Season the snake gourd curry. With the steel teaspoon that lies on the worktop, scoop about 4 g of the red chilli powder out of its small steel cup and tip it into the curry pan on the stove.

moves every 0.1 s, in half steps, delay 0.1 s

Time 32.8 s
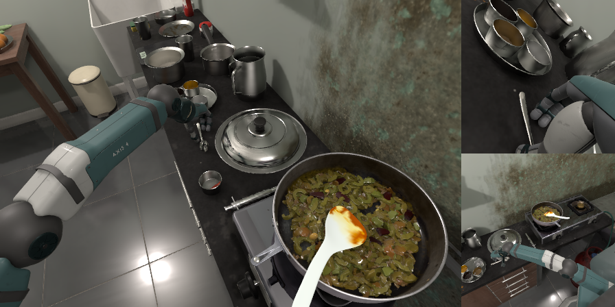C548 R462641401505600498541500591038t515520624i521573625m504573625e410588296

hold
hold
R500502498t500505500i500496500m500495500
R498498498
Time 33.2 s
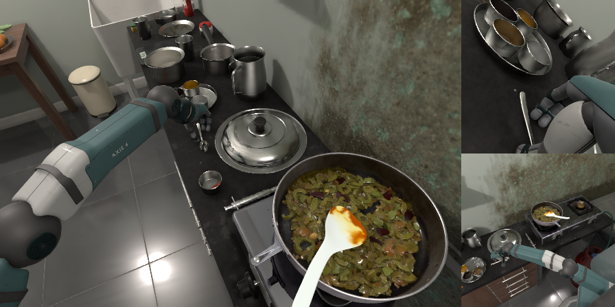C548 R462641401505600498541499591038t515521624i521573625m504573625e410587296

R492496497i500495500m500495500
R485496494500498500500t500504500i500495500m500495500
R483498492t500503500i500495500m500495500
R485498494500498500500t500504500i500495500m500495500
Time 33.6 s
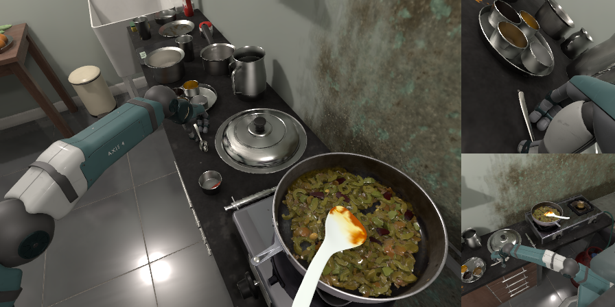C548 R460641400505600498540500592026t515526624i521568625m504566625e409585295

Rt500504500i500495500m500495500
R496500498t500504500i500495500m500495500
Rt500504500i500495500m500495500
Rt500504500i500495500m500495500
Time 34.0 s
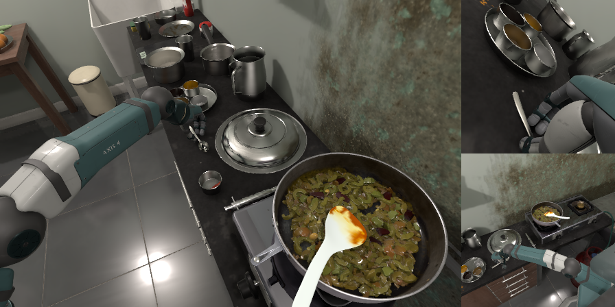C548 R458641400505600498540500592015t515531624i521562625m504560625e408582294

Rt500504500i500495500m500495500
Rt500504500i500494500m500495500
Rt499500500i500499500m500495500
Rt500503499i500497499m500500499
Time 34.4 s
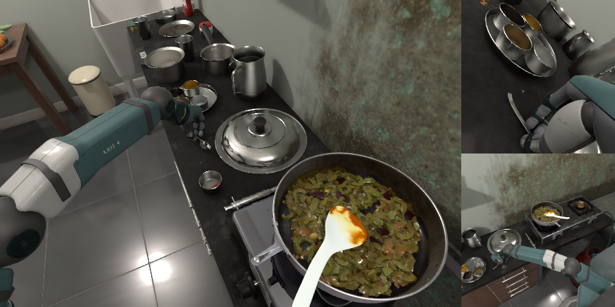C548 R458641400505600498540500592007t516534625i521557626m504554625e407581294

R500500500i500498499
Rt500505499i500496499m500501500
Rm500499500
hold
